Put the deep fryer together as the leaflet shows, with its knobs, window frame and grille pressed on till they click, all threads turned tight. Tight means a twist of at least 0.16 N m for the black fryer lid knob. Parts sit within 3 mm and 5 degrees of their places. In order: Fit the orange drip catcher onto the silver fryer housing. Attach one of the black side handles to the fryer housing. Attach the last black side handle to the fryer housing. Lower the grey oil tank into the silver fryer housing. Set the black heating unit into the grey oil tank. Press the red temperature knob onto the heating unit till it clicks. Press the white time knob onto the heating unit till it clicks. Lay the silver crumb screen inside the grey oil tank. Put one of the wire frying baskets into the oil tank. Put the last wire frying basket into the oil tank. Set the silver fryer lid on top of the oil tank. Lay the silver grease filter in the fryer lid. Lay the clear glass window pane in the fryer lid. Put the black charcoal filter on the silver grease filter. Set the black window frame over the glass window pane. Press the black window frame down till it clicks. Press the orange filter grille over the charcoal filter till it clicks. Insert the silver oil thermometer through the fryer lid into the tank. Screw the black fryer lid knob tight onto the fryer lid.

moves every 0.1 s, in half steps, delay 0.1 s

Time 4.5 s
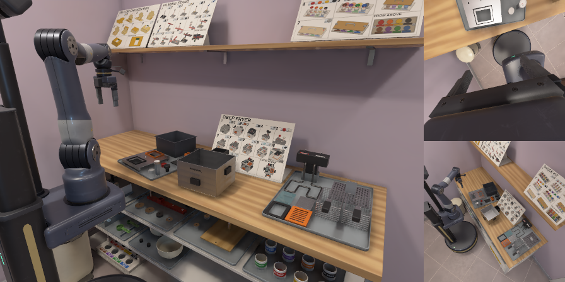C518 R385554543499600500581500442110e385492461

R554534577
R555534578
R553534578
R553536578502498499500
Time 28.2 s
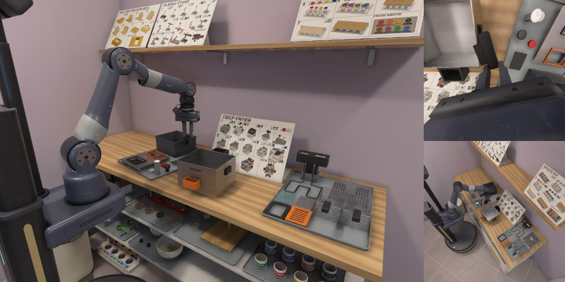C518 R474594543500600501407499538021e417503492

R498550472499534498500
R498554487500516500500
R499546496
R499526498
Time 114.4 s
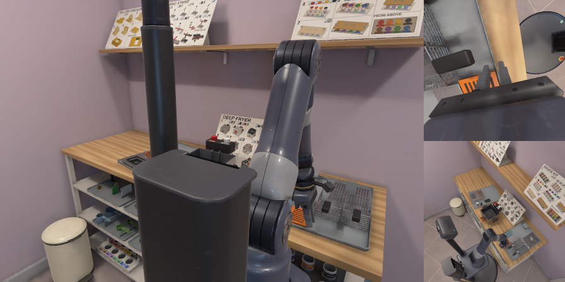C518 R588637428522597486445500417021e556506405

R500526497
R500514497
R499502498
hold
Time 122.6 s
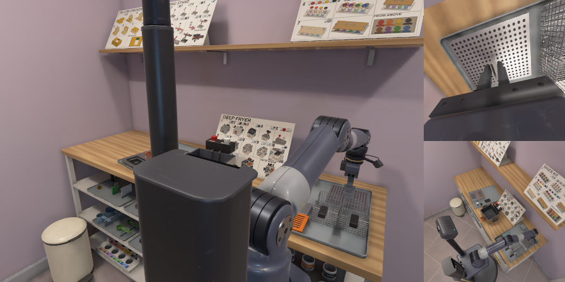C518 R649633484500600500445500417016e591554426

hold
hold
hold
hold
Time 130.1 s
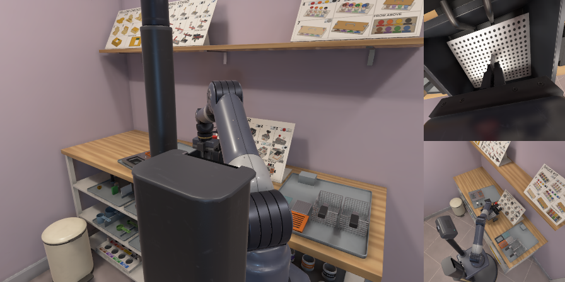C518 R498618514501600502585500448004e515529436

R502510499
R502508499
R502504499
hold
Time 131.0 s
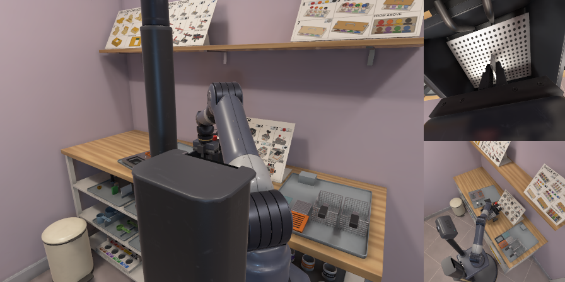C518 R498621514501600502585500448009e515530437

hold
hold
R500470497500500500525
R502438496
R507412493
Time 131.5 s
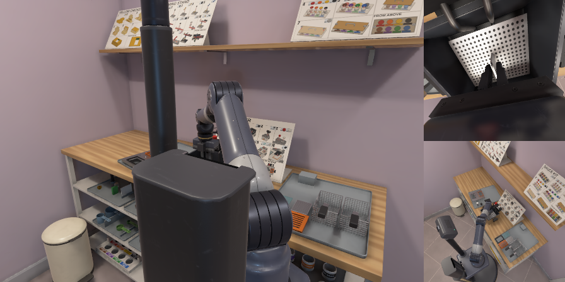C518 R498614514501600502585500448021e515528435

R517408486
R545438463
R572476439
R584496428
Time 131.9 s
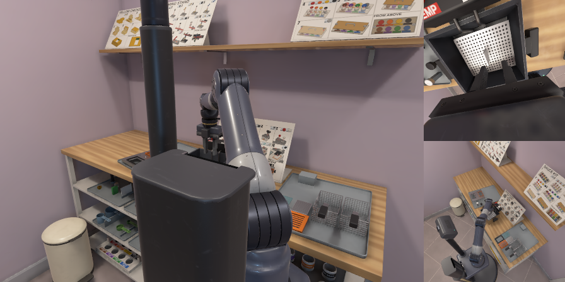C518 R508601506501600502585500448034e520517426

R584502428
R585504430
R585504430
R584504428497502500500
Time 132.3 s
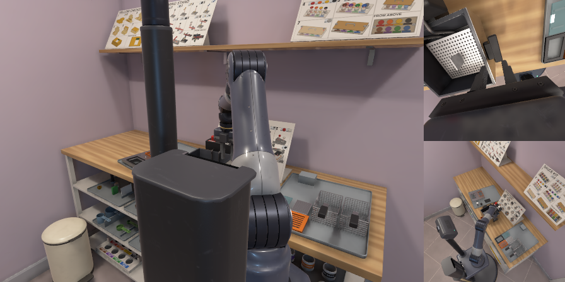C518 R524602493501600502585501448034e527509417

R584504428
R585504430
R587502429
R586502427
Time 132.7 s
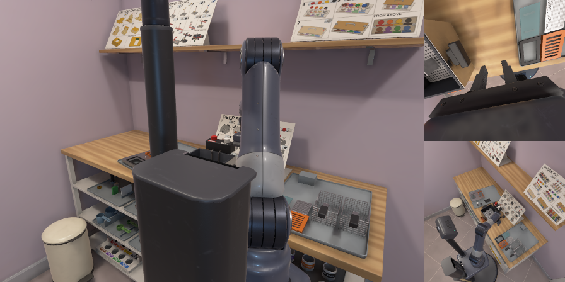C518 R545604475501600501585500447034e536501404

R586504427
R587504429
R585504430
R585504430498502501500
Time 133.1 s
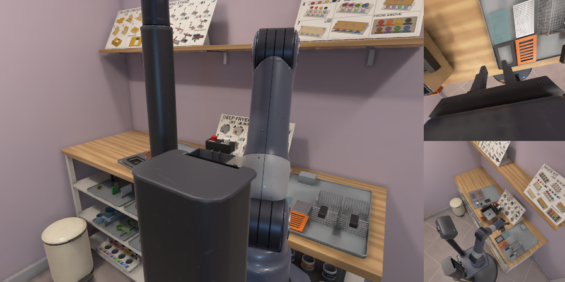C518 R564605460501600501585500447034e541498394

R584504428
R586506427
R585506430
R585504430
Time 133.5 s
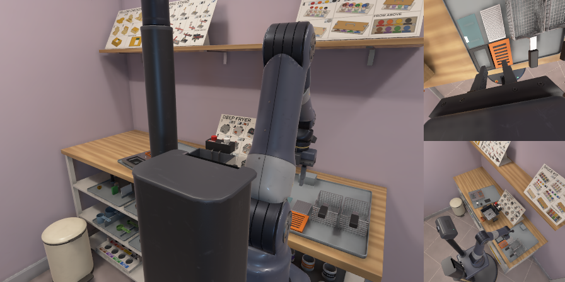C518 R582606444500600501584501446034e546497388

R585504430
R585506430
R585506430499502498500
R586504432
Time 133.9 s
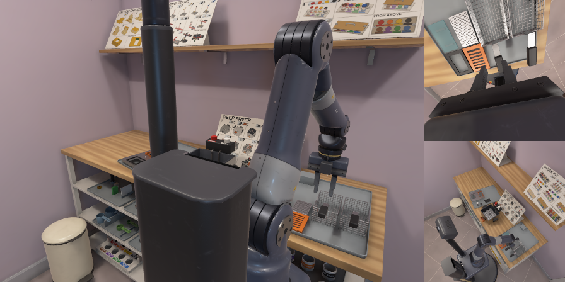C518 R601608429500600501584501446034e553497384

R581504435
R567504445
R548504461
R525502480
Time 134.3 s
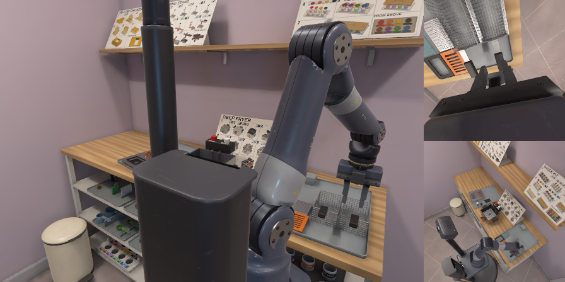C518 R615609417500600501584501446034e559499382

hold
hold
hold
hold
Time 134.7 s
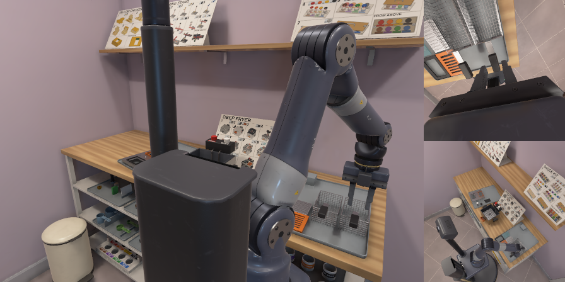C518 R616609416500600501584500445034e560499382

hold
R498500501
R500500503
hold
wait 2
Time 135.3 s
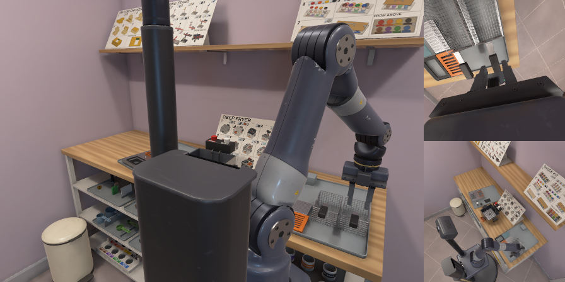C518 R616609417500600501584500445034e560499382

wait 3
R497522500
R496544501498502501500
R498550501
R499546498500500500500
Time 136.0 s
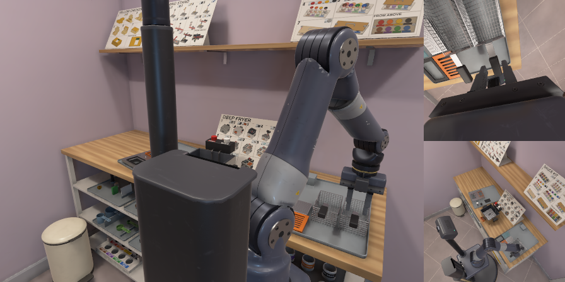C518 R616617417500600500583500445034e564501385

R499538498
R499526498
R499514498
hold
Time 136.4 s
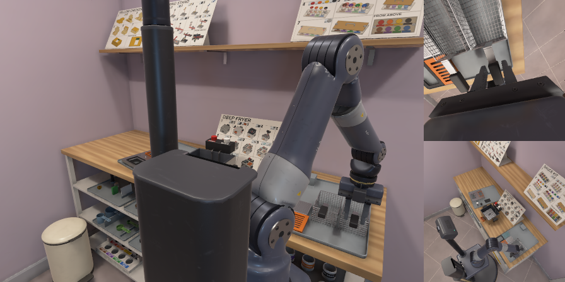C518 R616623417500600500583500445034e567503387

hold
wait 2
R500500500500500500466
hold
hold
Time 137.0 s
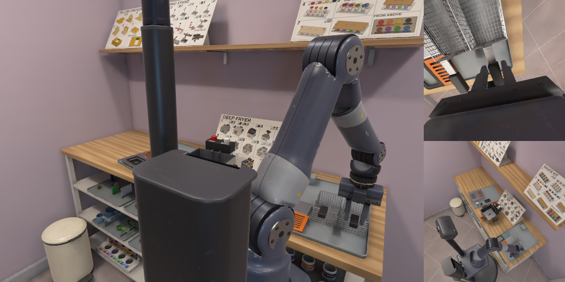C518 R616623417500600500583500445023e567503387

R499498498
hold
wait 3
R500470500
R500438500
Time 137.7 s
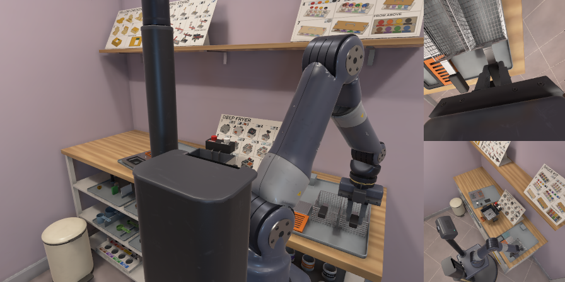C518 R616622417500600500583500445021e566502386

R500410500
R494398502
R475398513
R454412525
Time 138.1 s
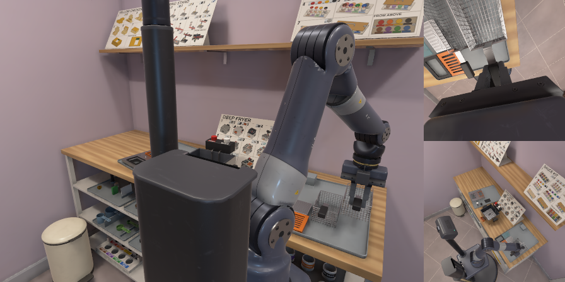C518 R615602417500600500583500445021e554497380

R429438538
R413464547
R407480551502498499500
R402486552
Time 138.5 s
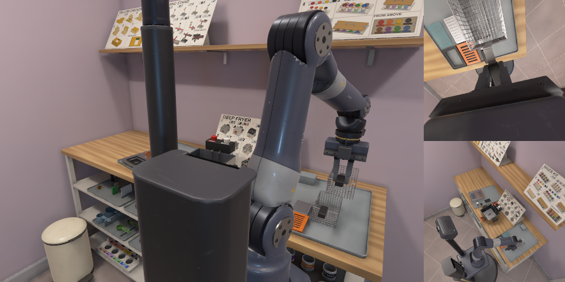C518 R598591426500600499584499445021e542494376

R404488551
R404488551
R402488552
R402488552503498500500
